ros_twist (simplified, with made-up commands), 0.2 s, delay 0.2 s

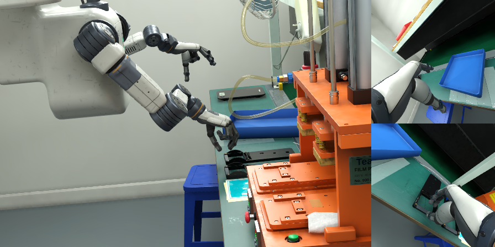R 368 152 52, 13 0 -99, 99 4 13, 19, tips 15 30 125, 23 64 125, 6 64 125, -10 40 66, -21 39 60. L 308 461 249, 29 17 -94, -81 -47 -34, 96, tips 15 12 123, 24 -106 124, 6 -107 126, -10 -40 66, -22 -39 59. Camera 336 -1738 630, -4 97 -25, 99 2 -10

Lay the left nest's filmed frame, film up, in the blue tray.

right_twist: {linear: {x: -0.001, y: 0.006, z: -0.027}, angular: {x: -0.02, y: 0.15, z: 0.00}}
right_gripper: {position: 0.019}
right_thumb: {thumb_x: 0.000, thumb_y: 0.000, thumb_z: 0.000}
right_index: {index_x: 0.000, index_y: 0.000, index_z: 0.000}
right_middle: {middle_x: 0.000, middle_y: 0.000, middle_z: 0.000}
right_ring: {ring_x: 0.000, ring_y: 0.000, ring_z: 0.000}
right_little: {little_x: 0.000, little_y: 0.000, little_z: 0.000}
left_twist: {linear: {x: 0.000, y: 0.000, z: 0.000}, angular: {x: 0.00, y: 0.00, z: 0.00}}
left_gripper: {position: 0.096}
left_thumb: {thumb_x: 0.000, thumb_y: 0.000, thumb_z: 0.000}
left_index: {index_x: 0.000, index_y: 0.000, index_z: 0.000}
left_middle: {middle_x: 0.000, middle_y: 0.000, middle_z: 0.000}
left_ring: {ring_x: 0.000, ring_y: 0.000, ring_z: 0.000}
left_little: {little_x: 0.000, little_y: 0.000, little_z: 0.000}
